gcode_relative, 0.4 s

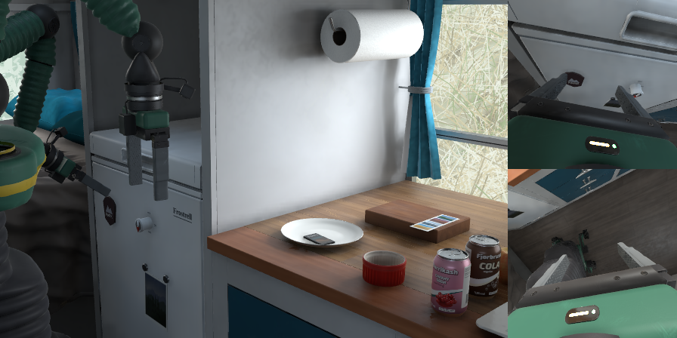R 325 -310 986, 0 0 -100, 0 -100 0, 110. L 446 387 804, 78 11 -62, 11 -99 -4, 110. Base. Camera -115 -1411 1307, 50 83 -24, 85 -52 0

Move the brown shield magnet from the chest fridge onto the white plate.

T1 G91 G1 X-0.1 Y0.3 Z0.1
T2 G91 G1 X-7.5 Y38.9 Z-49.6 A1.0 B-15.8 C1.5 S110.0
